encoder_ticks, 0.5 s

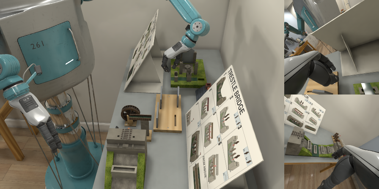R joints 34 39 -37 137 27 -105 53, 405 -188 238, 0 0 -100, 100 0 0, 96, tips 15 -12 123, 21 106 124, 4 106 125. L joints 93 69 -122 78 131 -80 -116, 332 434 142, -14 6 -99, 39 92 0, 17, tips 15 -31 125, 21 -63 125, 4 -63 125. Torso joints 410. Base. Camera 955 -299 768, -58 51 -63, 69 73 -4
2438,2491,1630,3604,2353,859,2654,96,15,-12,123,21,106,124,4,106,125,3110,2832,657,2932,3542,1137,730,17,15,-31,125,21,-63,125,4,-63,125,410,0,0,2048

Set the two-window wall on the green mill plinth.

2436,2491,1629,3603,2351,862,2654,96,15,-12,123,21,106,124,4,106,125,3014,2496,656,2762,3537,1019,694,17,16,-31,125,21,-63,125,4,-63,125,411,0,0,2048
